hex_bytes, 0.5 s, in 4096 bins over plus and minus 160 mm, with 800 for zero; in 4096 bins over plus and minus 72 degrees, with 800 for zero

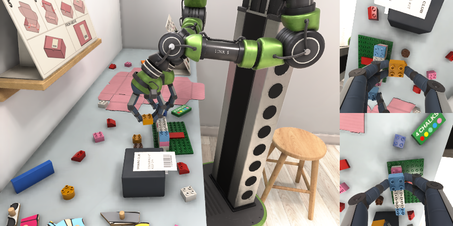R -19 431 794, 0 100 0, 99 0 12, 25, tips 0 -21 144, 12 22 146, -12 22 146. L -57 408 674, 0 100 0, -97 0 -23, 28, tips 0 23 145, 12 -22 146, -12 -22 146. Base. Camera 1281, 2 50 86, 100 -3 0

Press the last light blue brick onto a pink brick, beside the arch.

8047FC9457BF803800EAD800800800800800800800800800800800800800800800E67800800800800800800800800800800800800
